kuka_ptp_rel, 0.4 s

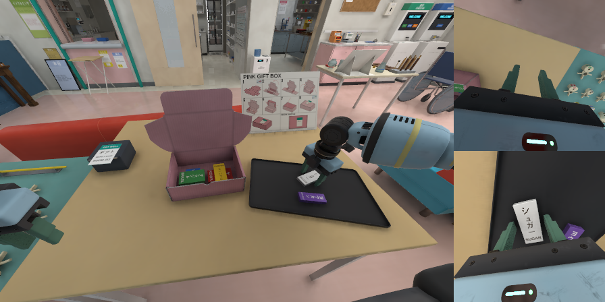R joints 124 61 -106 95 89 -76 -70, 530 -390 798, 1 -1 -100, -97 -24 -1, 58. L joints 142 73 -98 131 102 -94 58, 380 318 939, 0 -1 -100, 0 100 -1, 40. Torso joints 344. Base. Head -9 41. Camera 218 -14 1252, 74 -12 -66, -16 -99 0

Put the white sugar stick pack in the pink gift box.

R: GRIP(51.8)
